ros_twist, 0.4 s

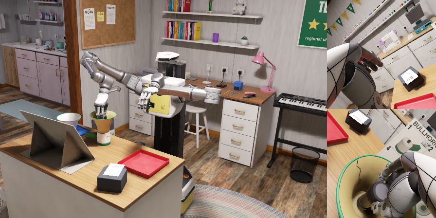R 616 -113 180, 0 -1 -100, 97 26 0, 34, tips 14 25 133, 26 75 135, 6 74 134, -11 46 60. L 624 188 298, 49 9 -87, -85 -15 -50, 93, tips 10 3 134, 25 -106 136, 7 -105 135, -11 -107 131. Base. Camera 2044 1039 881, -84 -43 -33, -46 88 3

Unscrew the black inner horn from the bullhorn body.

right_twist: {linear: {x: -0.001, y: 0.000, z: 0.002}, angular: {x: 0.00, y: 0.00, z: 0.23}}
right_gripper: {position: 0.019}
right_thumb: {thumb_x: -0.001, thumb_y: -0.012, thumb_z: 0.008}
right_index: {index_x: 0.001, index_y: 0.007, index_z: 0.003}
right_middle: {middle_x: -0.002, middle_y: 0.004, middle_z: 0.001}
right_ring: {ring_x: 0.000, ring_y: 0.000, ring_z: 0.000}
left_twist: {linear: {x: -0.001, y: 0.001, z: 0.000}, angular: {x: 0.00, y: 0.00, z: 0.00}}
left_gripper: {position: 0.093}
left_thumb: {thumb_x: 0.000, thumb_y: 0.000, thumb_z: 0.000}
left_index: {index_x: 0.000, index_y: 0.000, index_z: 0.000}
left_middle: {middle_x: 0.000, middle_y: 0.000, middle_z: 0.000}
left_ring: {ring_x: 0.000, ring_y: 0.000, ring_z: 0.000}
cmd_vel: {linear: {x: 0.000, y: 0.000}, angular: {z: 0.000}}
